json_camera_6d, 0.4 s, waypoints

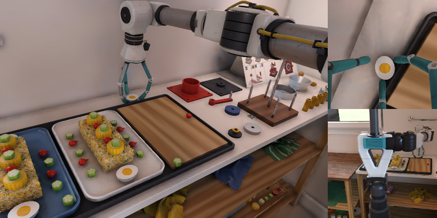R -120 -47 914, -11 83 54, 51 51 -69, 57, tips 0 -35 199, 30 17 200, -30 17 199. Camera 458, 9 -86 -51
{"arm": {"position": [-0.120, -0.047, 0.914], "rotation": [0.852, -0.199, 0.484, 0.511, 0.515, -0.688], "gripper": 0.057, "thumb": [0.000, -0.035, 0.199], "index": [0.030, 0.017, 0.200], "middle": [-0.030, 0.017, 0.199]}}

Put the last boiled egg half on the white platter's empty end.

{"arm": {"position": [-0.119, -0.047, 0.914], "rotation": [0.853, -0.199, 0.483, 0.510, 0.515, -0.689], "gripper": 0.046, "thumb": [0.000, -0.030, 0.199], "index": [0.025, 0.015, 0.200], "middle": [-0.026, 0.015, 0.199]}}
